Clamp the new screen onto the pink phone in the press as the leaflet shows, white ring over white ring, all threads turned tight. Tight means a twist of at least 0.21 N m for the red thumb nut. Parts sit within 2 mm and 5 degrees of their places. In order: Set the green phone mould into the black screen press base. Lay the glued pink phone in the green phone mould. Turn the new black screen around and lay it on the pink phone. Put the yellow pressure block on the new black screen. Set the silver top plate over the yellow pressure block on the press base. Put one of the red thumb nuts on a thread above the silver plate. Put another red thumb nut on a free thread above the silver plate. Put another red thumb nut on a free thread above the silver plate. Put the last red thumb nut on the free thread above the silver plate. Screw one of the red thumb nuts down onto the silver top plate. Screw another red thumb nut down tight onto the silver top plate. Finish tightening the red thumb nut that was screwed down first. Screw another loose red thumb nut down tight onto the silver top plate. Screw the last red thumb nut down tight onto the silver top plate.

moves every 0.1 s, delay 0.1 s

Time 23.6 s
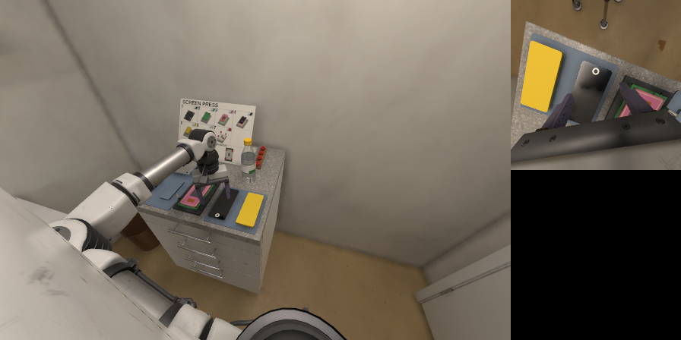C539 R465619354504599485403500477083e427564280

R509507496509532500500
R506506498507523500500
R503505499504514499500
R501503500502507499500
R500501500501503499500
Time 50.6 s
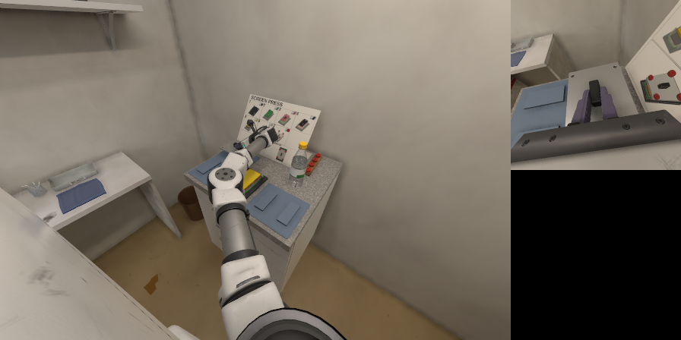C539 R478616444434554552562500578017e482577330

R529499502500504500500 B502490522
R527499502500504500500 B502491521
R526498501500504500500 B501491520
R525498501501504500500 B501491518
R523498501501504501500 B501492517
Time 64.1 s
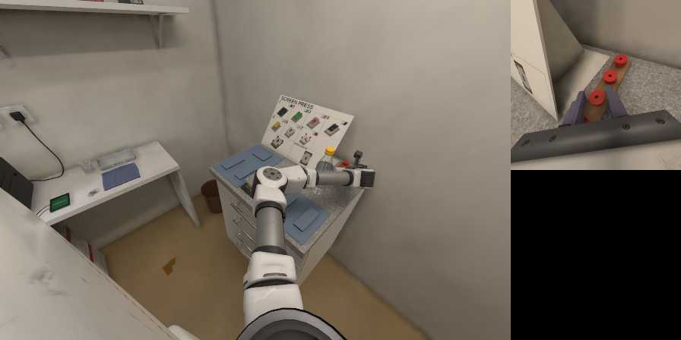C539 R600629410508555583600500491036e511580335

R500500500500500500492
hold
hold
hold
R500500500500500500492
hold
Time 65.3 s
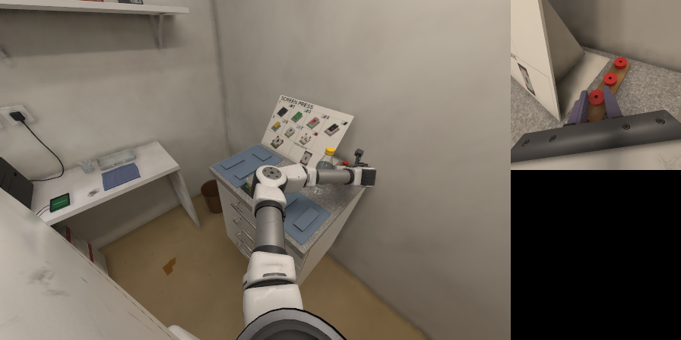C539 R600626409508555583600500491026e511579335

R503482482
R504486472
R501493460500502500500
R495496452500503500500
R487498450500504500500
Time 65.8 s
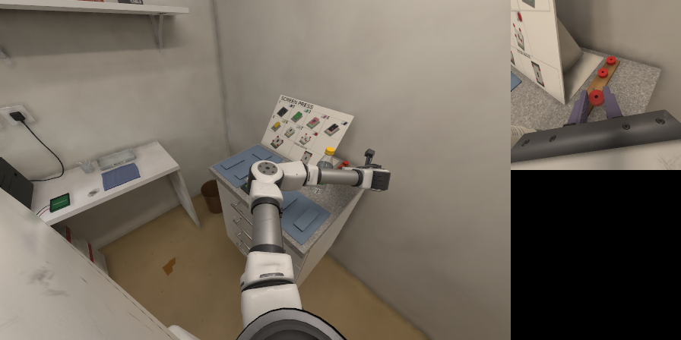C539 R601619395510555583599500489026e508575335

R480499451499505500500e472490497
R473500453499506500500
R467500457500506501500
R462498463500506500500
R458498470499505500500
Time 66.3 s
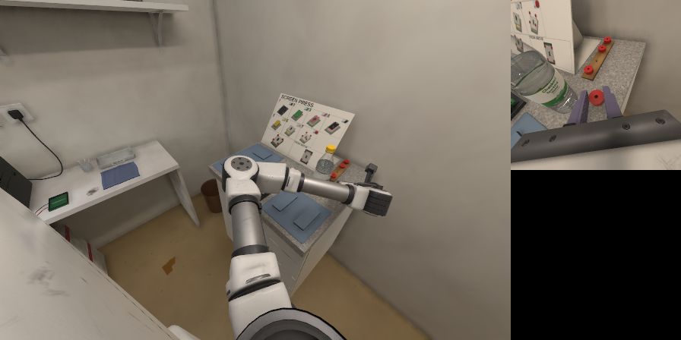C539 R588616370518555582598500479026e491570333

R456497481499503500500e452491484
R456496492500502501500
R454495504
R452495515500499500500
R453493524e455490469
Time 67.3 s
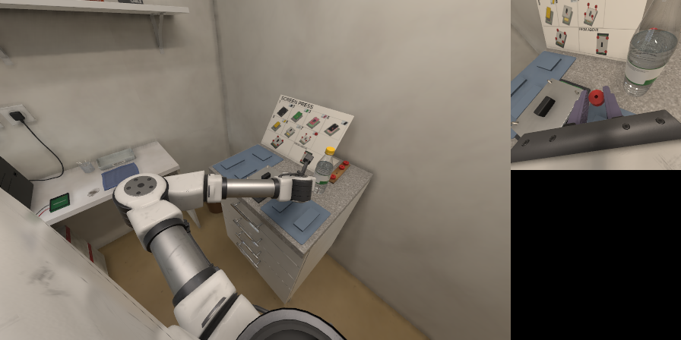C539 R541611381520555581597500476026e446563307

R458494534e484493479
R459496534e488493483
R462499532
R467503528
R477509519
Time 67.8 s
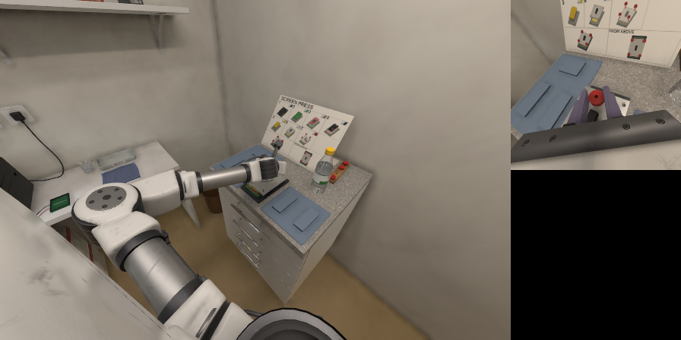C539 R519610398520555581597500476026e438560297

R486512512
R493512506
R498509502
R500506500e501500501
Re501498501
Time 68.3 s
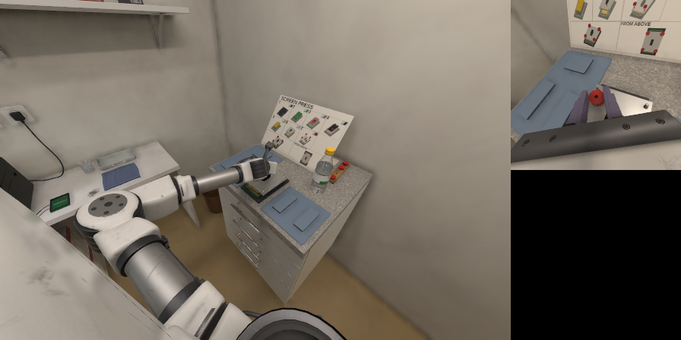C539 R514615403520555581597500476026e436564296

R500501499
hold
R500501500
hold
hold
hold
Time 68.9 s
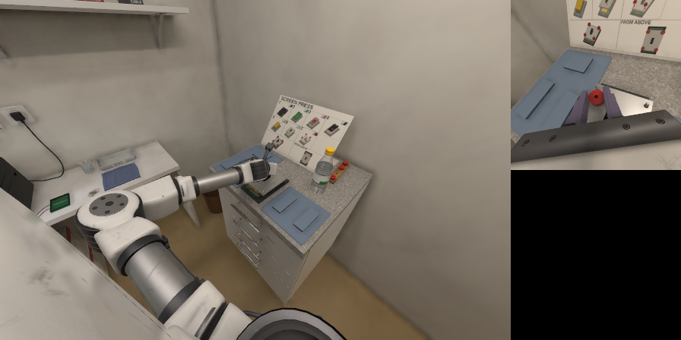C539 R514616403520555581597500476026e436564296

R502500505
R504499511
R505500517
R505500519
R503502514
R501504507
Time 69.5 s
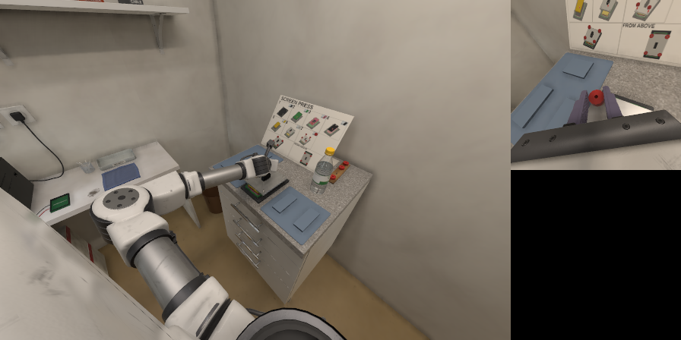C539 R515616409520555581597500476026e440565301

R500505502
R500505501
hold
hold
hold
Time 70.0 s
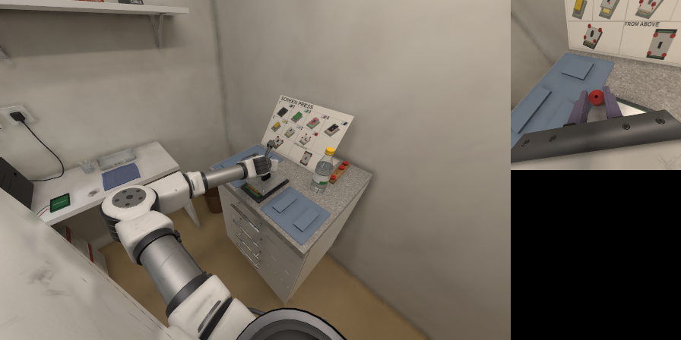C539 R516618411520555581597500476026e440567302

R500501500
R500503500e501496500
R500504500e500499500
R500503500
R499502500
hold
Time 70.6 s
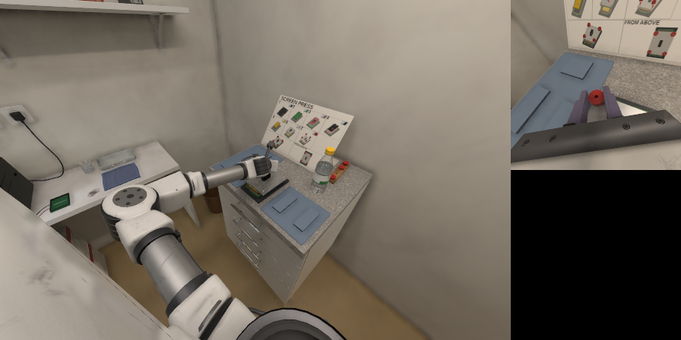C539 R516619411520555581597500476026e441567302

hold
R500501500
hold
hold
R500502500500500500515
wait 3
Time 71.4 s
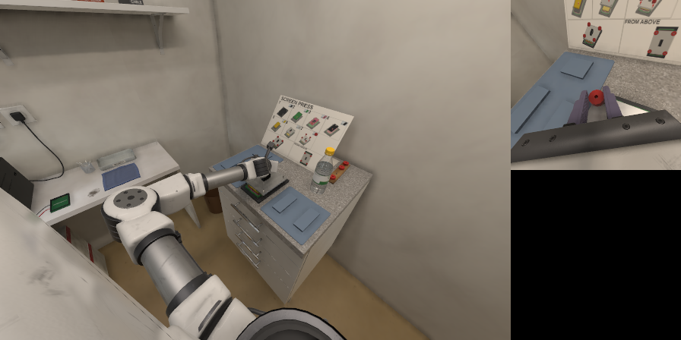C539 R516620411520555581597500476026e440568302

hold
R500499500
hold
hold
hold
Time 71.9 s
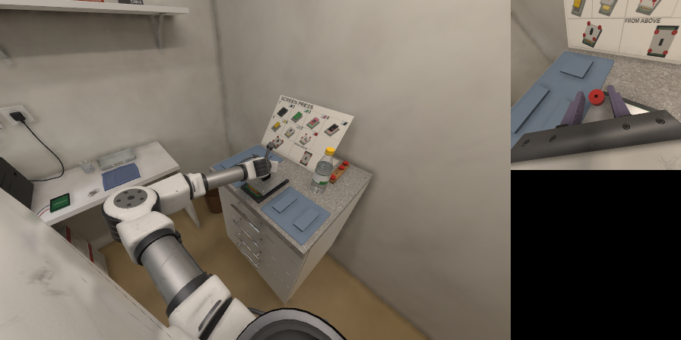C539 R516620411520555581597500476041e440568302

R500495500
R500490499
R502487496
R506486492
R513487484e500491498
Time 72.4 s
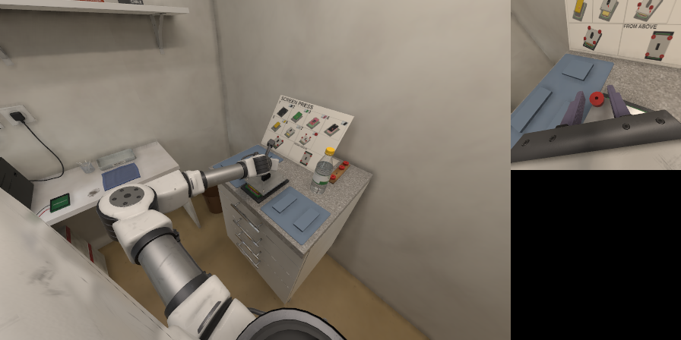C539 R516616410520555581597500476041e440565302

R520490474500499500497e501492499
R527493465500498500500
R532496460500498500500
R534499458500498500500e508501509
R536500459500498500500
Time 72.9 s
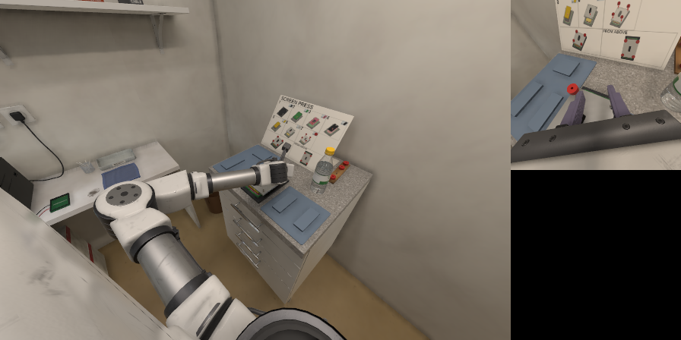C539 R529611394518555582598500478039e441563302

R537501460499498500500
R538503461e522504522
R540504463500499500500e528501526
R542504466e534502529
R546504470e541504532
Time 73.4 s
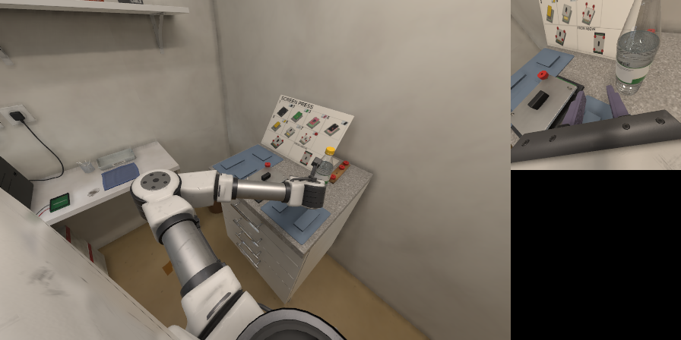C539 R550612373516555582598500481038e450564312

R548505476e547505532
R552505484500501500500
R554505493500502500500
R553504504500502500500
R550505513
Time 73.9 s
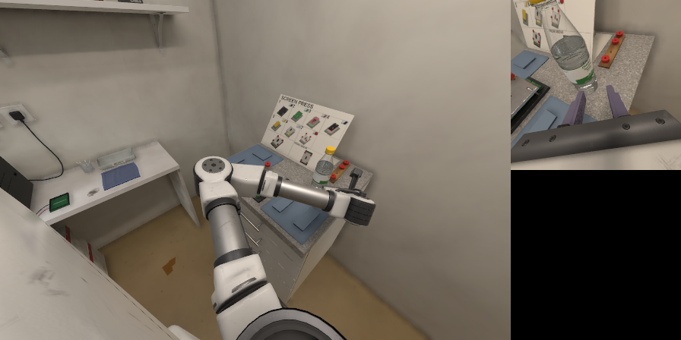C539 R579614365517555582598500479038e481568330

R542505520500498500500
R533505525500496500500e539503508
R526505534500495500500
R522504543500495499500
R519505549500496499500
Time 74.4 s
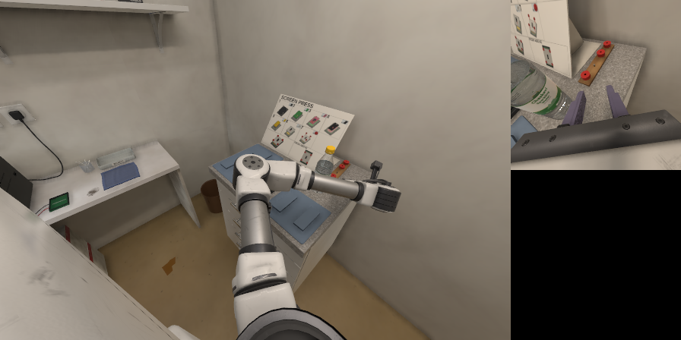C539 R596616378512555583599500485038e498569334

R517504552500497500500
R516504553
R516503551e525505501
R514503545e523504500
R511502536501500499500e520504499
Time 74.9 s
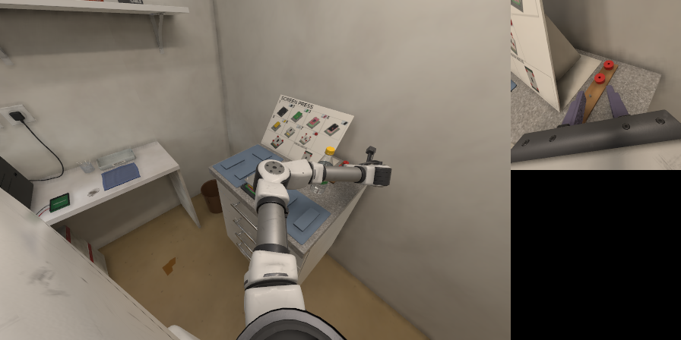C539 R605620404508556583599500490038e512575335

R507503525e514504499
R503500515
R501499508
hold
hold
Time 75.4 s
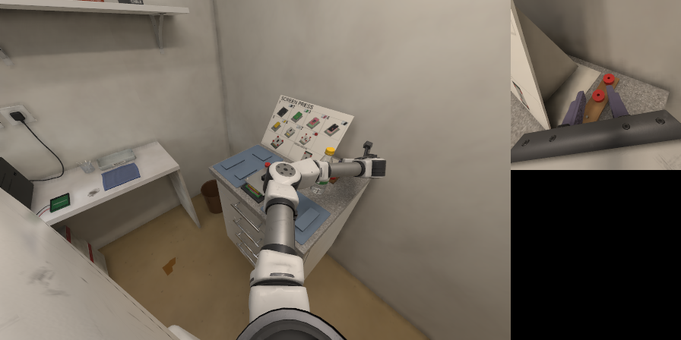C539 R608621414509555583599500490038e519576334

hold
hold
R500504503
R501510506
R501516509
R501518510
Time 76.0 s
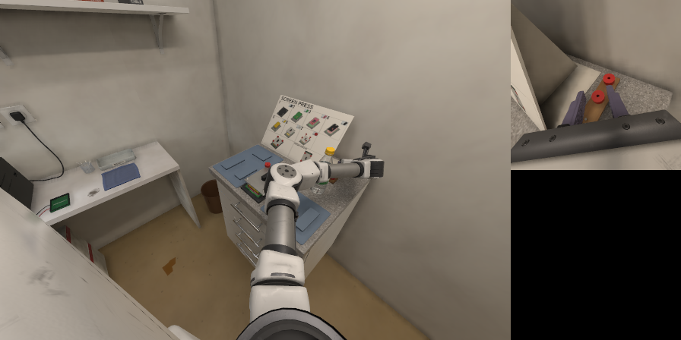C539 R609623415509555583599500490038e520577334

R501515508
R501511505
R500506502
R500502501
hold
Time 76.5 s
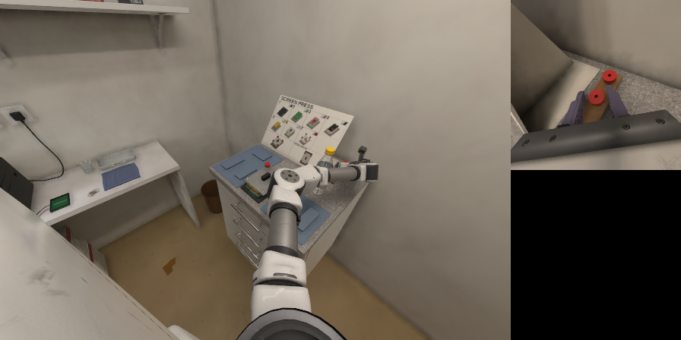C539 R609630418509555583599500490038e522581334

R500500500500500500492
hold
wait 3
R500500500500500500492
hold
R500500500500500500492
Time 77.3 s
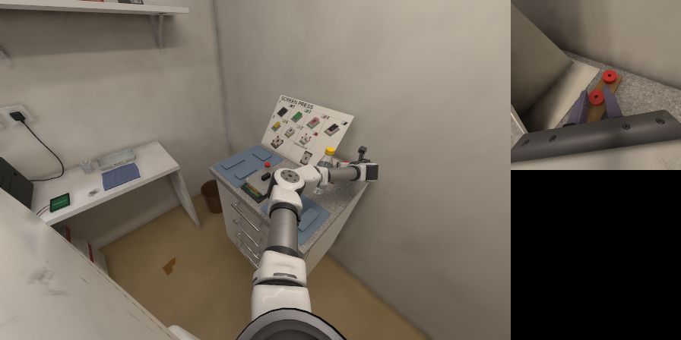C539 R609630418509555583599500490027e522581334

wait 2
R500495500
R500490499
R499484496
R498481492
R496482482
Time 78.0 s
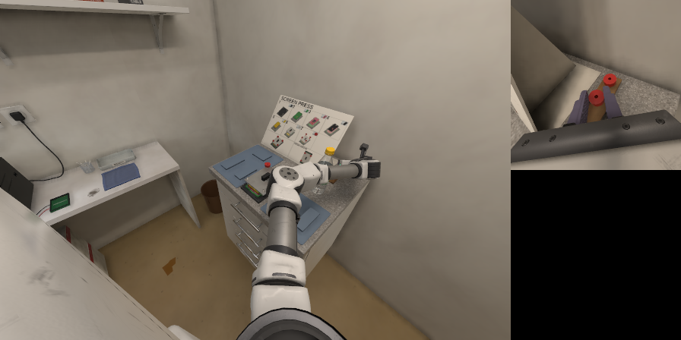C539 R609625417509555583599500490026e522579334

R494486471
R490492460500501501500
R487496452e475491501
R483499449500502500500e471491500
R481502449499503500500
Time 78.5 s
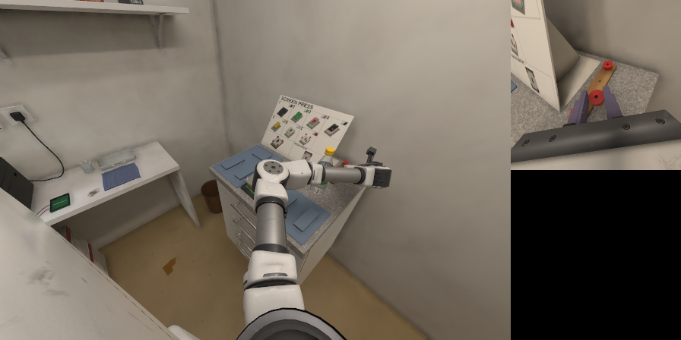C539 R604619398510554583599500488026e511574335

R477503451499504500500
R474501453500505500500
R470501455500505500500
R467500459499505501500e461493493
R463498467499505501500e459489490
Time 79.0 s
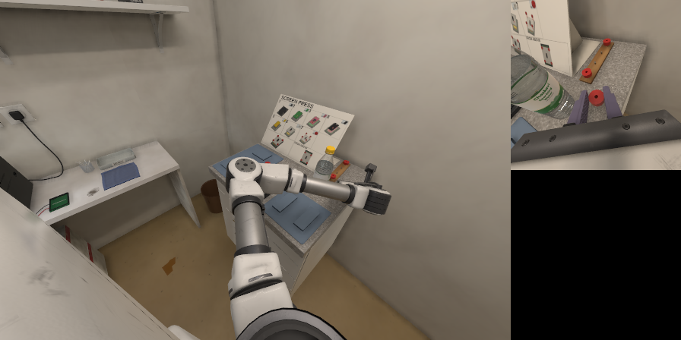C539 R590618373518555582598500479026e494571333

R460495475500504500500
R457493486500503500500
R455491497499502500500
R453489508499502500500
R452487516500502500500e448486466
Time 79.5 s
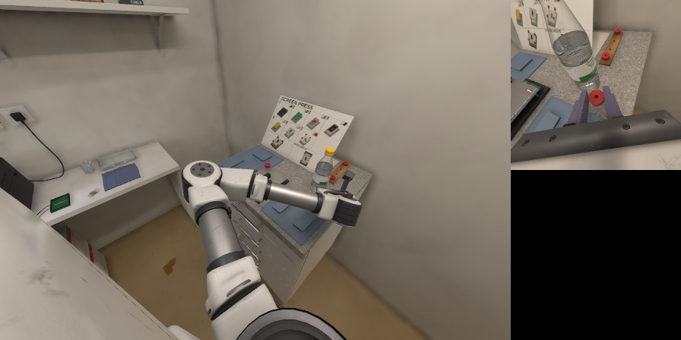C539 R568616365523555580596500473026e469568325

R452488521500502501500e451484463
R453489524500503500500e457487461
R454491526500503500500e460489461
R456493527500504500500e468492464
R461498525500503500500e476496471
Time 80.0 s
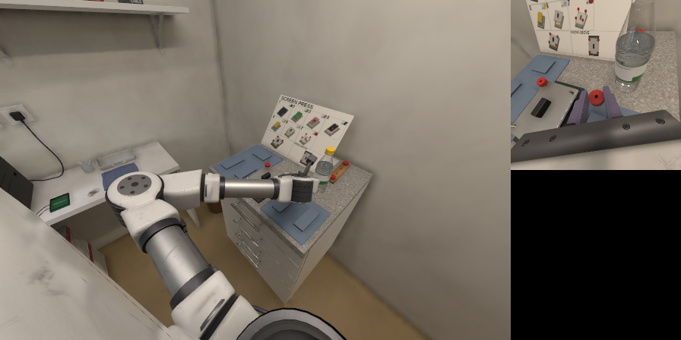C539 R543609377526555579595500468026e445561306

R467503521500503500500e482499477
R477509514e489503486
R486513509e494507494
R494512504e497509499
R498510501e499509501
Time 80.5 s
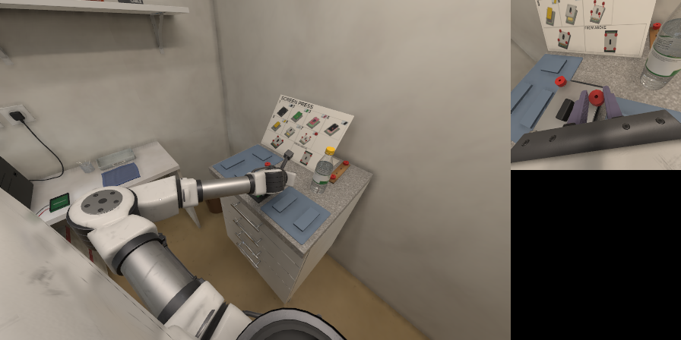C539 R530613385529555578594500465026e436561295

R500506500e498505500
R501503500e500503501
hold
R500501500
hold
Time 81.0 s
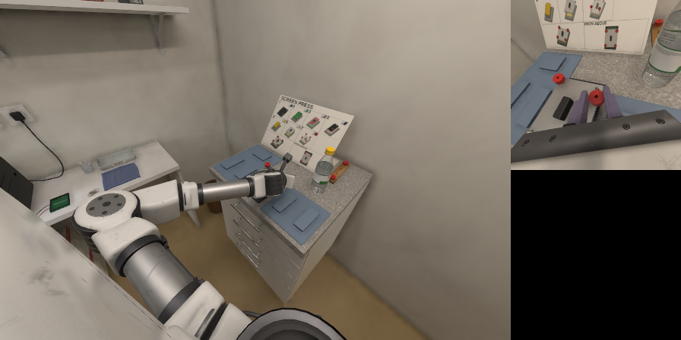C539 R530615385529555578594500465026e436564296

hold
R500500500500501500500
hold
hold
hold
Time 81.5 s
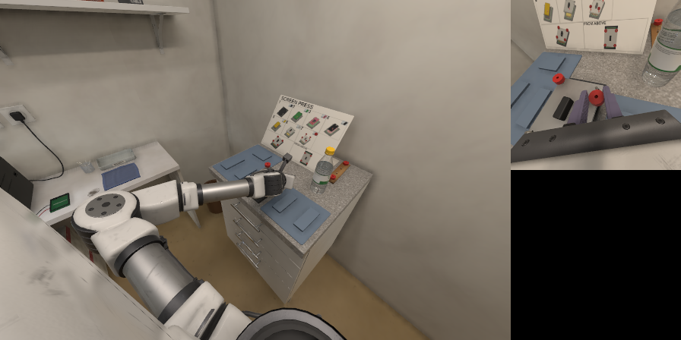C539 R530615385530555578593500464026e436564296

R502500505
R505500510
R507500516e509499512
R507500517e509499512
R504502513e507501509
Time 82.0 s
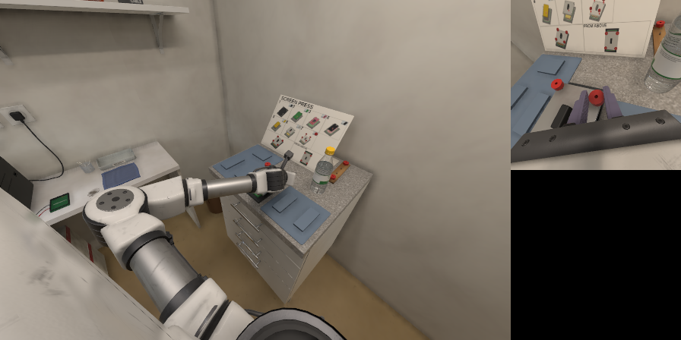C539 R532615390530555578593500464026e438564299

R502504506e502504504
R500505502e501505502
R500505501e500504501
Re499503500
R500501500
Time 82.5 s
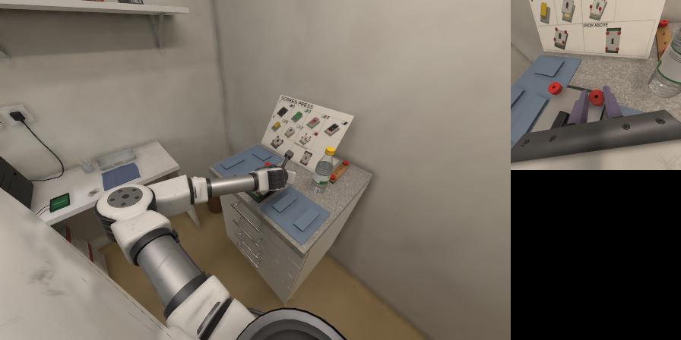C539 R533618393530555578593500464026e440565301

hold
hold
R500502500
R500503500
R500503500
R500503500
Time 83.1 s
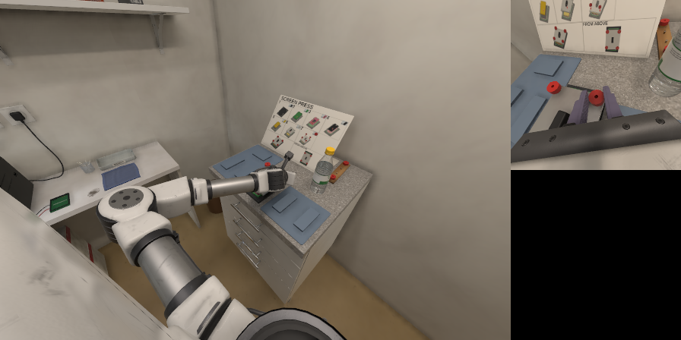C539 R533619393530555578593500464026e440566301

hold
hold
R500501500
R500502500
hold
hold
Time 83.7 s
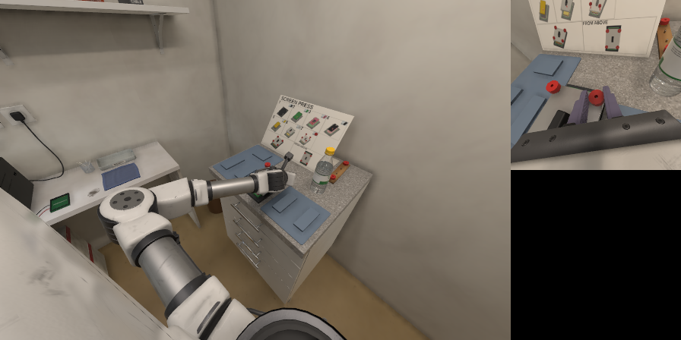C539 R533619393530555578593500464026e440567302

R500502500500500500515
hold
hold
hold
hold
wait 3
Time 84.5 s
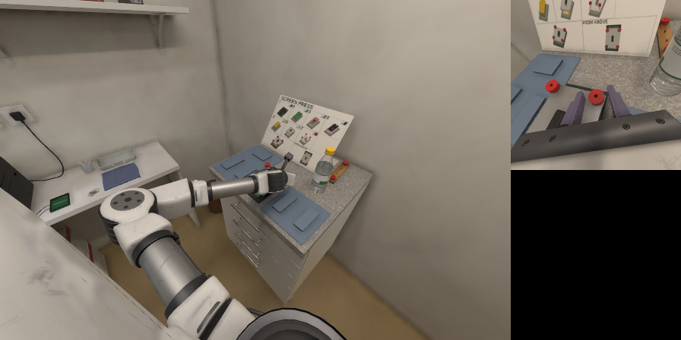C539 R533620393530555578593500464041e440568301

R500495500
R500490499e501489499
R501485497500499500500e503485500
R504483494500498500500
R509486486500497500500
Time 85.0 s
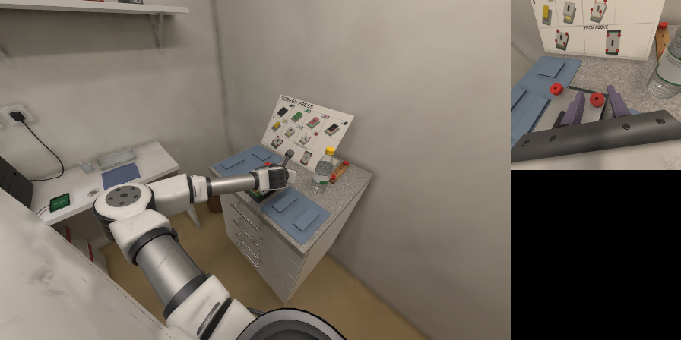C539 R533615392529555578594500465041e440564301

R515492477500495500497
R523499470500494500500e511502513
R531504465500494500500e518504521
R536507464500495500500e525508527
R540508466500496500500e533509532
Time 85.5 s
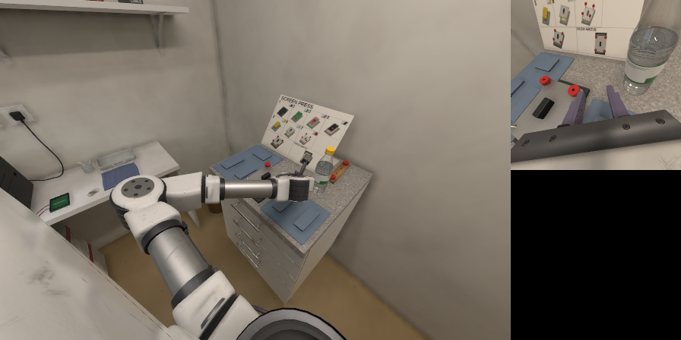C539 R545613377522555581596500474038e445563306

R544508471
R548507475
R551507481499501500500e549508532
R552505489500502500500e551506528
R549504499e549507523
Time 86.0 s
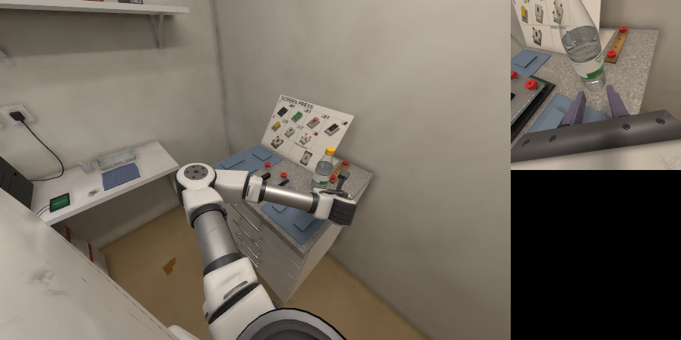C539 R569617364520555581597500475038e466569323

R546503508e546506518
R542502520500499500500e543503514
R538501530500498500500
R533500539500497499500
R530500544500496499500
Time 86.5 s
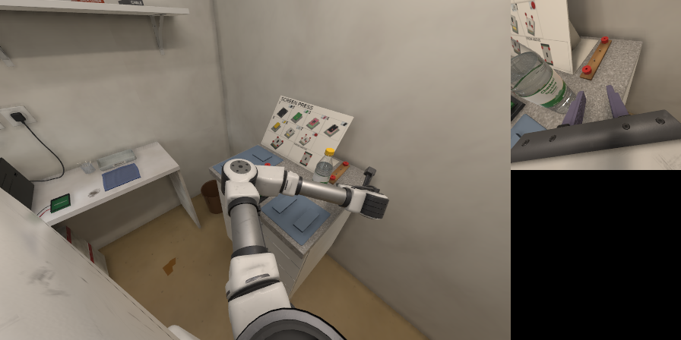C539 R592619374519555581597500477038e490572333

R526500548500496500500
R525501549500496500500
R523501549500497500500
R523502549500497500500e534503501
R522502550e536503499
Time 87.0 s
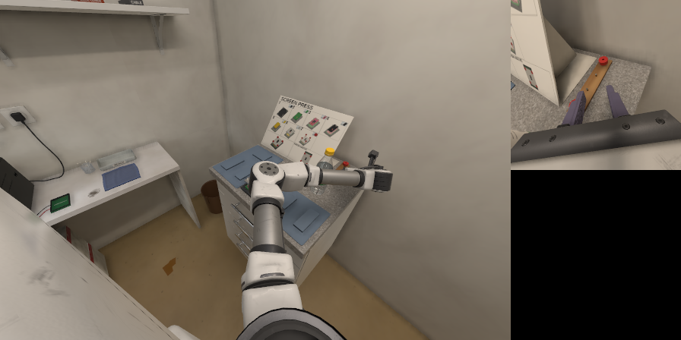C539 R606620399513556582599501484038e509576335

R522502548501498499500e539504497
R518502542501498499500e535507495
R515501534e532505495
R509501523e521503496
R505501513e513503498
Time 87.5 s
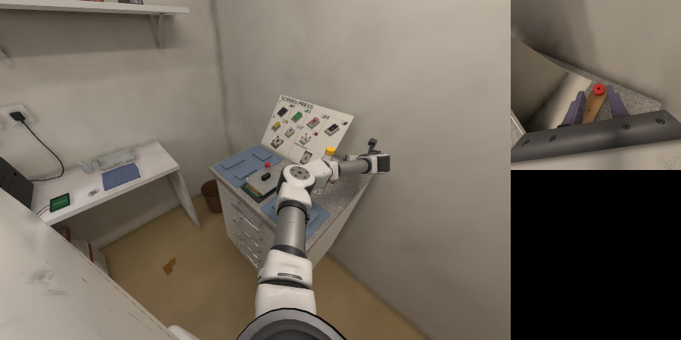C539 R616621420510555583599500488038e528577333

R502500507
R501499504500500500500
hold
hold
hold
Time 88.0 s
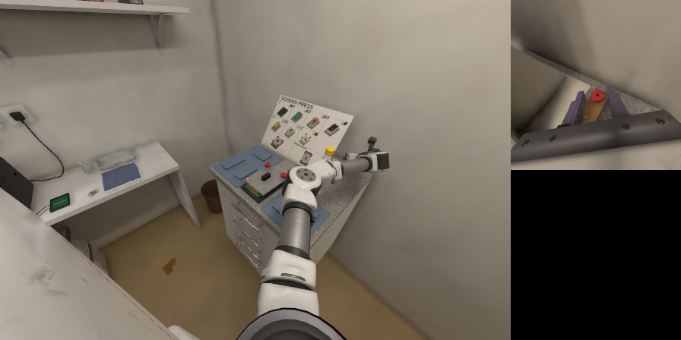C539 R617621422510556583599500488038e532578332

R500504503
R500509506
R501515509
R501517510
R501516508
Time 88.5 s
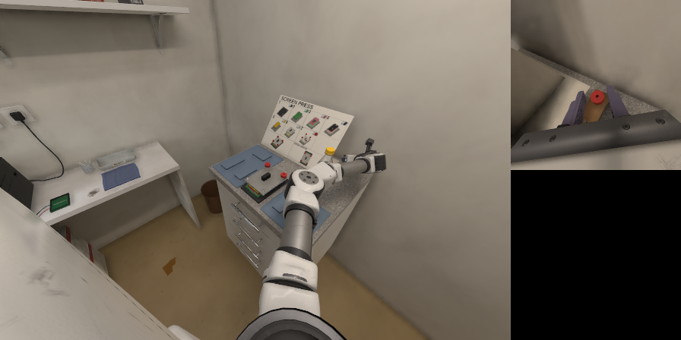C539 R618625425510556583599500488038e534580331

R500511505
R500506503
hold
hold
R500500499500500500492
hold
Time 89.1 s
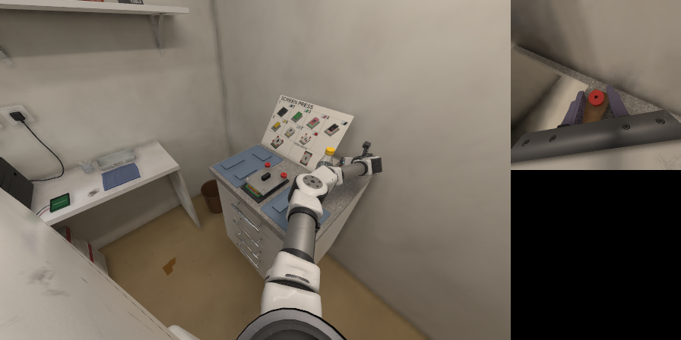C539 R618630427510555583599500488038e537583330

hold
hold
R500499500500500500492
hold
R500500500500500500492
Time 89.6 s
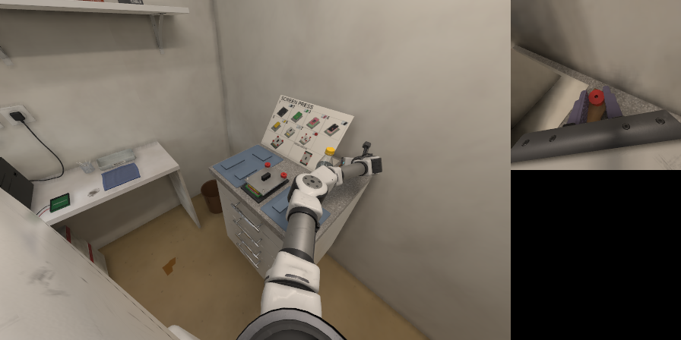C539 R618630427510555583599500488027e537583330

hold
hold
hold
R500495500
R500489500
R498484496
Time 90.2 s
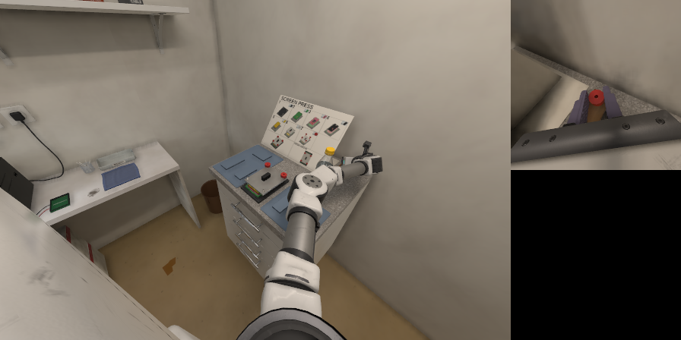C539 R618628427510555583599500488026e537583330

R495483490
R490483480
R485485468
R480489458
R477492453
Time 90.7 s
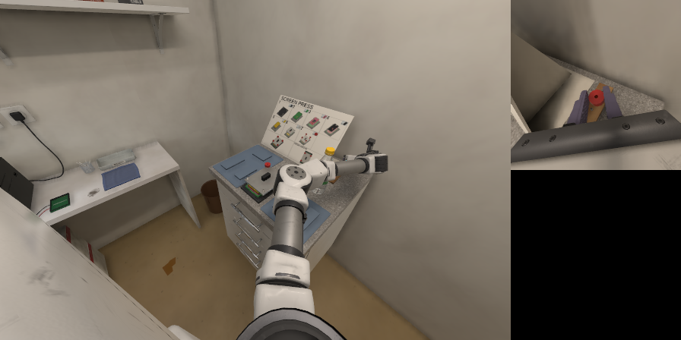C539 R613620416510555583599500488026e526577333

R476495450
R476497449e466490501
R475499449
R475500450
R474500451
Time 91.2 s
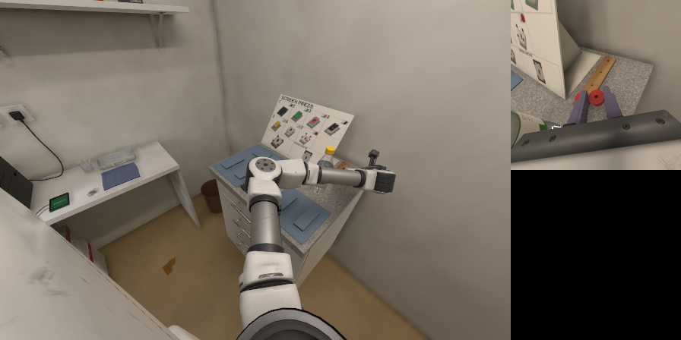C539 R600617390511555583599500487026e506572335

R472501452
R468502457
R464501464e471495494
R458500475
R453498485
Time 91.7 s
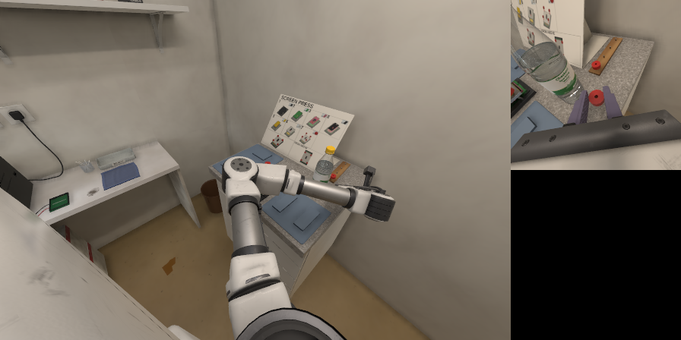C539 R584616367511555583599500487026e491570333

R448496494500499500500
R446495501
R445495507499499500500e444490471
R445494510e446488466
R445493511500499501500e450490463
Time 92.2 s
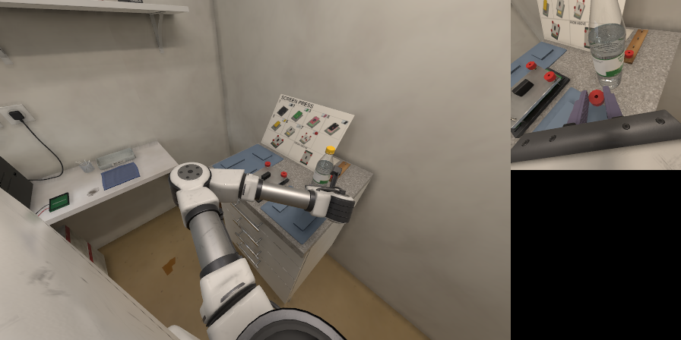C539 R556614367510556583599500489026e464567322

R446493512e452491459
R446493513500499500500e457491456
R446493514e459491453
R446493514e464493452
R446493514e470493453
